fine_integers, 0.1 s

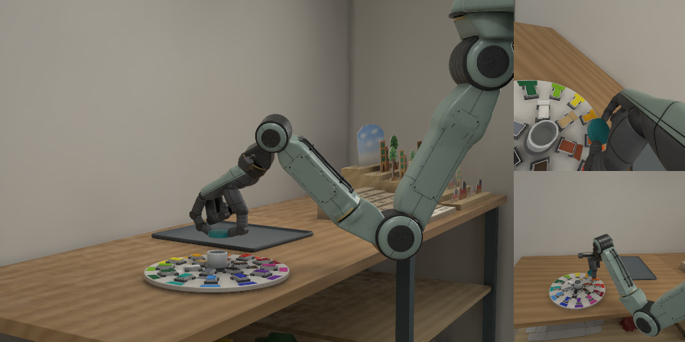R 550 309 65, 1 0 -100, 99 10 1, 27, tips 22 25 129, 22 87 130, 8 54 75, -13 51 67. Base. Camera -444 1566 364, 58 -81 -10, -82 -58 0
54974,30879,6496,20963,23284,21,2672,2240,2512,12879,2216,8738,12995,835,5450,7533,-1330,5065,6726,0,0,0

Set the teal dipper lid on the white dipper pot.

52194,34019,6761,19987,24251,-6,1137,2271,3127,12724,2305,8081,12829,838,5453,7524,-1328,5069,6718,2,-1,-5
